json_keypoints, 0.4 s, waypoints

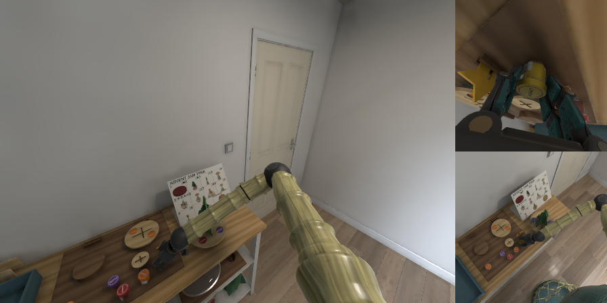R 690 24 51, 36 44 -82, -77 64 0, 42. Camera 132 -44 827, 81 -43 -40, -47 -88 0
{"arm": {"points": [647.1, -29.2, 149.3, 714.4, 4.0, 50.5, 666.2, 43.6, 50.7]}}

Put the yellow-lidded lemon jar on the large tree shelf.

{"arm": {"points": [645.9, -28.7, 155.1, 708.9, 7.6, 56.4, 670.1, 40.1, 56.5]}}
